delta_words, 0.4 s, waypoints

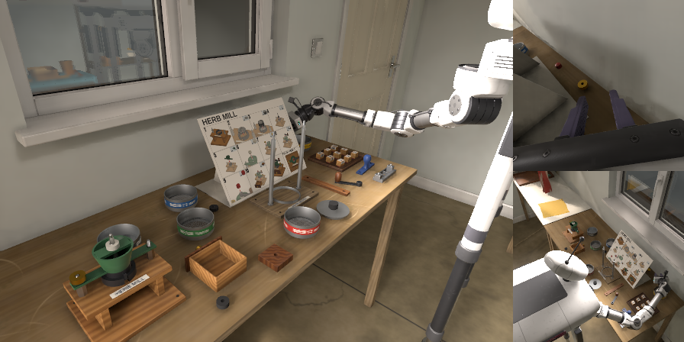R 90 497 1392, -85 49 -19, -21 2 98, 35. Base. Camera 590, 1 45 90, 100 -2 0

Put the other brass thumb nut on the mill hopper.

R left 78 down 52 near 62 tipaway 2 ccw 5 tipright 5 open 4 B500500500
